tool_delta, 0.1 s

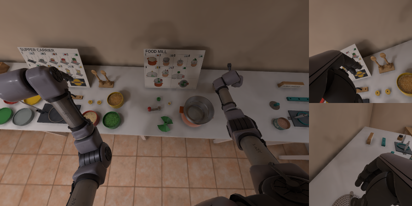R 543 742 508, 2 89 46, 100 0 -6, 22, tips 15 28 124, 22 65 125, 5 66 125, -11 40 66, -27 38 60. L -374 468 273, 0 100 0, 35 0 -94, 96, tips 15 12 123, 26 -105 124, 5 -106 125, -16 -106 122, -40 -102 103. Base. Camera 880, 0 92 40, 100 0 0

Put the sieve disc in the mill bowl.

R501501523500500500495t500504499i500497500m500498499r500500499l500500500 L500500500 B500500500
